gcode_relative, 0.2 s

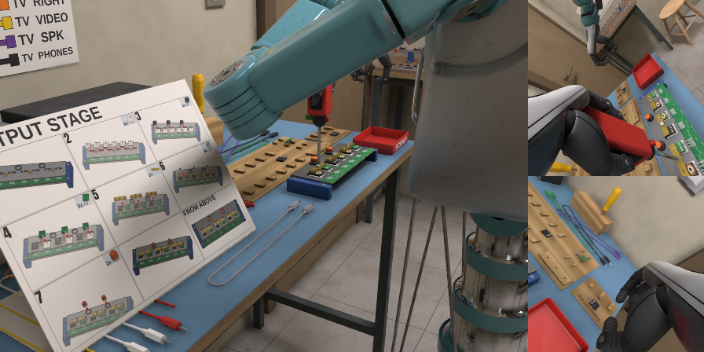R 478 -333 157, 0 0 -100, 94 35 0, 14, tips 17 26 107, 18 68 107, 6 44 74. L 395 8 202, 20 0 -98, -40 91 -8, 35, tips 9 -16 124, 26 -64 125, 6 -67 126. Base. Camera -214 893 453, 61 -70 -37, -76 -65 -1

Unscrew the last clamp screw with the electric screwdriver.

T1 G91 G1 X0.0 Y0.0 Z0.0 A0.0 B0.0 C0.0 S14.5
T2 G91 G1 X-0.2 Y-0.5 Z-4.0 A0.0 B-0.2 C0.0 S20.2
